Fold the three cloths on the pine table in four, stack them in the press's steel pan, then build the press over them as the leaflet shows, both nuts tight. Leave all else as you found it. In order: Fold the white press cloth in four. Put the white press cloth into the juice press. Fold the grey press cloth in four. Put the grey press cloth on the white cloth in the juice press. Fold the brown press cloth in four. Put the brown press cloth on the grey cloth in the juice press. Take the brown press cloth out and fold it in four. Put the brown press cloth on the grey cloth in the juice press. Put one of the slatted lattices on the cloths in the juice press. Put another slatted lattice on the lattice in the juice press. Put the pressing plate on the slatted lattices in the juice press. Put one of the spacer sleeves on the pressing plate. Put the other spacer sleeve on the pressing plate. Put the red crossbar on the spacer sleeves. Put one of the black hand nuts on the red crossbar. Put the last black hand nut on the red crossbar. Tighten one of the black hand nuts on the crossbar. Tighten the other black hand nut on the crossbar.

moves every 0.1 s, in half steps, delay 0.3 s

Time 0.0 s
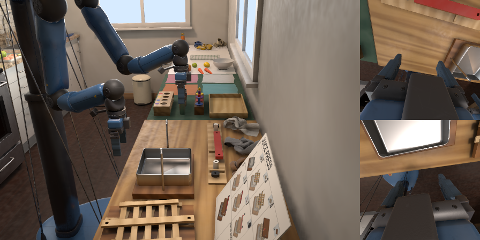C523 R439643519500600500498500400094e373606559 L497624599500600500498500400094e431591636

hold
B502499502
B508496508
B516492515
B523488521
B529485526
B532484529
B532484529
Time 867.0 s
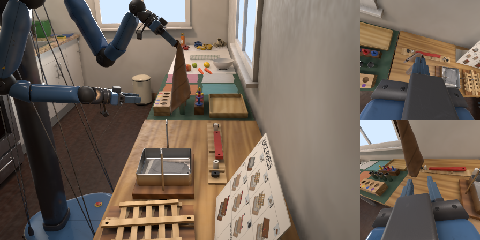C523 R450620595592521534535500406038e322586555 L492565624571569486492488401002e402585654

R505502514 L497496486499478499500
R507500516e514504489 L499496487500476500500e502492476
R507502516499502501500e514510489 L497496489501476499500
R508498514500502503500e513510490 L497496486501476499500
R510498516500502503500e517506492 L499494484500474497500
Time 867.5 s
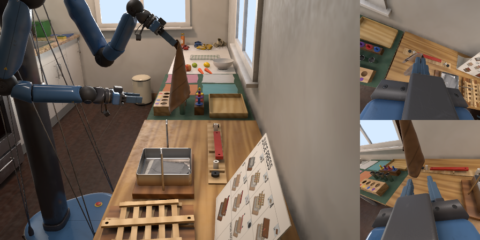C523 R451621598591522535536500407038e324586554 L491565621573568497508487401002e402583651

R508502514e516506493 L497496486500474497500
R507502513499502501500 L497496486500476500500
R507502513 L499496487500476500500
R510500513499500501500 L497496486501476499500
R510500513 L497496486501476499500
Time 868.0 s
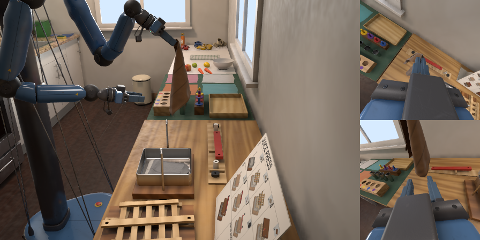C523 R453621602591523534535500406038e328589552 L491564617573567515531488406002e403581643

R508502511500500503500 L497496486501474499500
R508502511 L499496487501474499500
R510502513500500503500 L497496486500476500500
R510502513 L497496486500476500500
R508502511499500501500 L499496487500478500500
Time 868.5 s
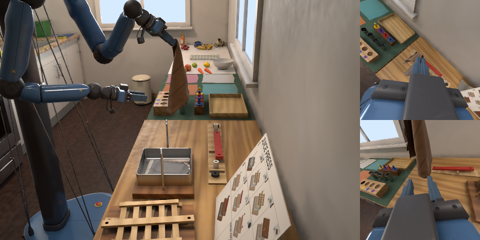C523 R456622605591525534535500406038e332590552 L490563613568566533552488416002e406576635

R506502509 L499496490500482497500
R506500506 L499496493500486497500
R506500506 L499498493500488500500
R501498504499500501500
hold
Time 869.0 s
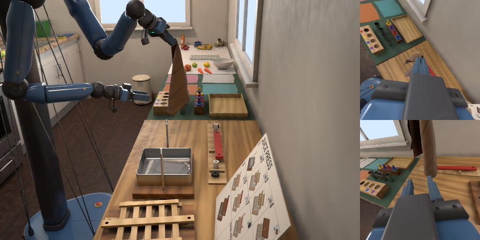C523 R458623608590527533535500406038e336591552 L490562610560565548570488429002e409569628

R500500500
hold
hold
hold
hold
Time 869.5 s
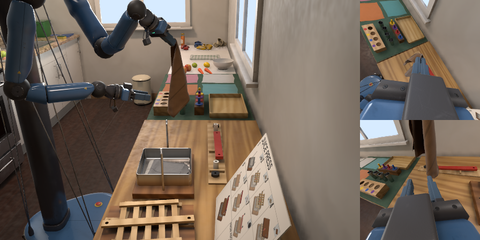C523 R459623609590528533535500406038e336592553 L490562609557565550573488432002e409568627

hold
hold
hold
hold
hold
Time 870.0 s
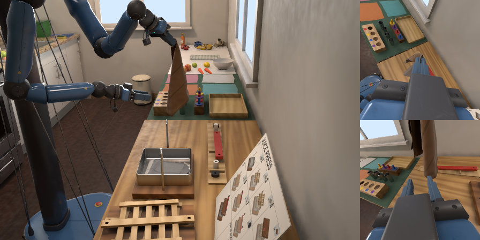C523 R459623609590528533535500406038e336592553 L490562609557565550573488432002e409568627

hold
hold
hold
hold
hold
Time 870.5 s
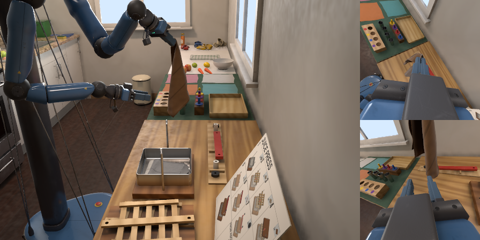C523 R459623609590528533535500406038e336592553 L490562609557565550573488432002e409568627

hold
hold
hold
hold
hold
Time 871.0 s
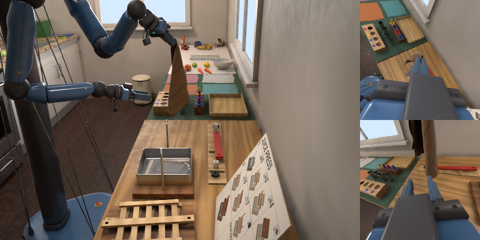C523 R459623609590528533535500406038e336592553 L490562609557565550573488432002e409568627

hold
hold
R500502511500504500500
R504500521500510497500
R511496528502516493500
R515496533503520492497
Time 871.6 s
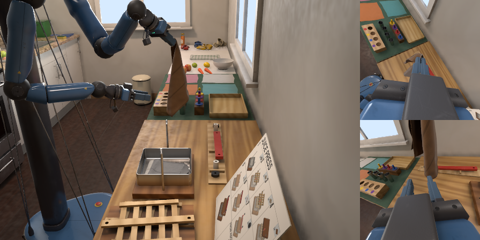C523 R459623609590528533535500406038e336592553 L490562609557565550573488432002e409568627

R519494537502522490500
R523494536502524490500
R526494530502526490500
R528496526502524490500
R532496522502524490500
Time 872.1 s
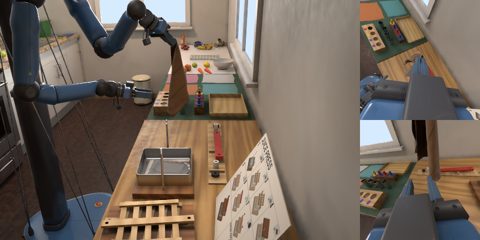C523 R462622617596522519520499402035e347594553 L490562609557565550573488432002e409568627

R536496518502526493496
R542496515500526494500
R548496512499524493500
R549498508499522493500
R547498502499520496500
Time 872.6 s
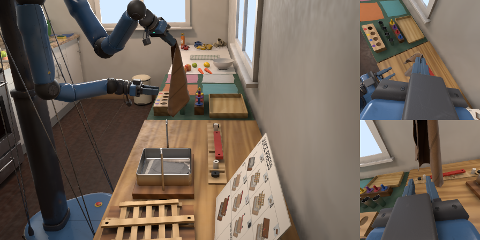C523 R470621624599512495495500400031e362596567 L490562609557565550573488432002e409568627

R542498498500512497500
R538500496500504500497
R534502495
R531502492
R527502491
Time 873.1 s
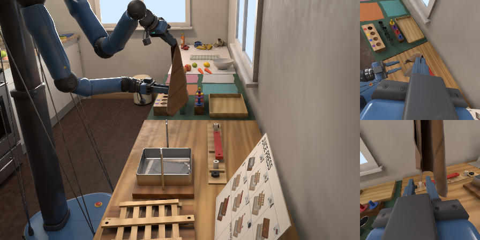C523 R485620625597506476476500403031e377593583 L490562609557565550573488432002e409568627

R523502492
R517502492
R511502492
hold
hold
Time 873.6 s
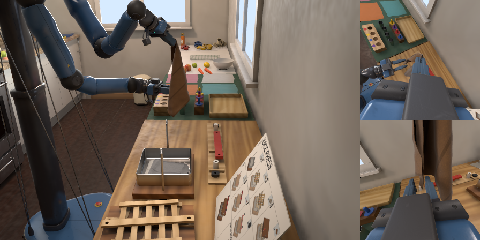C523 R492621623597507476476500403028e380592584 L490562609557565550573488432002e409568627

R500498500
hold
hold
hold
hold
